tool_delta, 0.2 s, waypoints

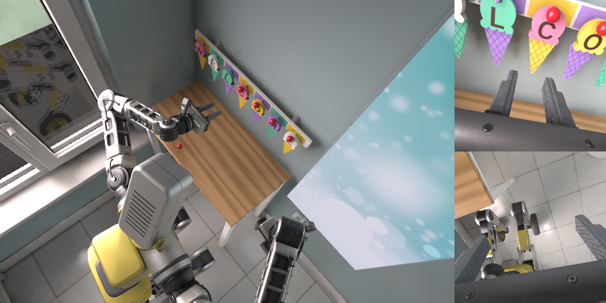R 198 891 121, 0 100 0, 54 0 -84, 110. L 25 921 608, 74 27 62, 64 0 -77, 33. Base. Camera 1178, 7 90 43, 100 -8 0

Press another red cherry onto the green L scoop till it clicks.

R500500500 L458487478500470500500 B500500500
